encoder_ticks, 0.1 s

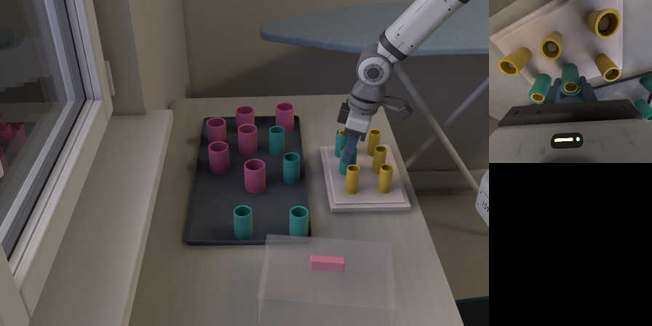R joints 24 14 129 0 26 0, 449 -175 76, 16 -7 -98, 41 91 0, 36. Torso joints 372. Camera 796 889 821, -8 -82 -57, -99 13 -4
2324,2211,3516,2049,2348,2048,36,372

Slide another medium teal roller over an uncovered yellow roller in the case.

2323,2215,3518,2049,2342,2049,51,372
